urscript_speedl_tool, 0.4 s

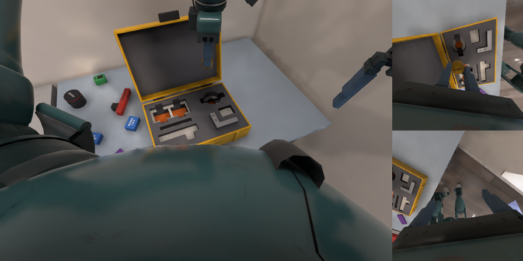R 308 223 172, 0 100 0, 91 0 -41, 110. L 30 282 396, 1 100 -1, -9 0 -100, 29. Base. Head 24 59. Camera 496, 0 86 52, 100 0 0

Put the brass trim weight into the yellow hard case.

speedl(in_tool([0.000, 0.000, 0.000, 0.00, 0.00, 0.00]), a=5) # right
rq_move(0) # right
speedl(in_tool([0.053, 0.003, 0.199, -0.01, -0.01, 0.12]), a=5) # left
rq_move(214) # left
set_base([0.000, 0.000, 0.000])
set_head([0.00, 0.00])
